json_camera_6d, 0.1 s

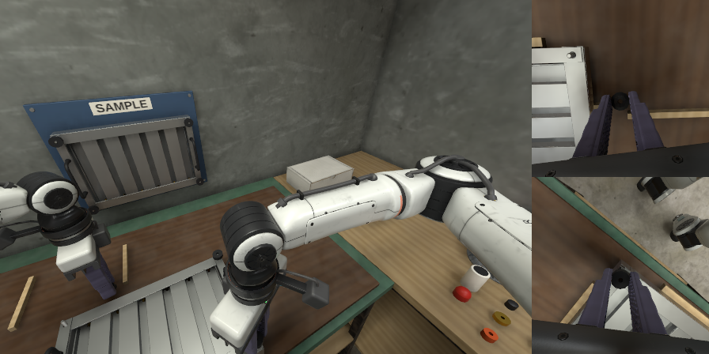R -19 287 379, -1 85 52, -50 45 -74, 23. L -359 247 482, -1 86 52, -59 -42 69, 25. Base. Camera 505, 0 -86 -52
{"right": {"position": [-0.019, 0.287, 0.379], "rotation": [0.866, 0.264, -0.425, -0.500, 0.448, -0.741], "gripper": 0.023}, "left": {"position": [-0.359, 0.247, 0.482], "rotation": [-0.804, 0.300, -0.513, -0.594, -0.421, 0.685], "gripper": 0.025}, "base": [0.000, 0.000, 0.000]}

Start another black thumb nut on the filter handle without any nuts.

{"right": {"position": [-0.018, 0.287, 0.379], "rotation": [0.866, 0.264, -0.424, -0.500, 0.451, -0.739], "gripper": 0.000}, "left": {"position": [-0.362, 0.251, 0.480], "rotation": [-0.732, 0.538, -0.418, -0.657, -0.392, 0.644], "gripper": 0.000}, "base": [0.000, 0.000, 0.000]}
